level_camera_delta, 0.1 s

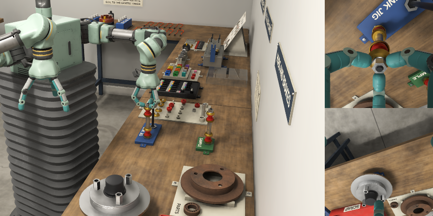R -356 493 1136, 0 100 0, 88 0 47, 142, tips 0 -82 147, 71 41 147, -71 41 147. L -40 625 1424, 0 100 0, 37 0 93, 23, tips 0 19 133, 16 -10 133, -17 -9 133. Base. Camera 776, 1 40 91, 100 -3 0

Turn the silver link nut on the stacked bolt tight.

R500500500 L501501500500500500491t500495500i496503500m505503500 B500500500
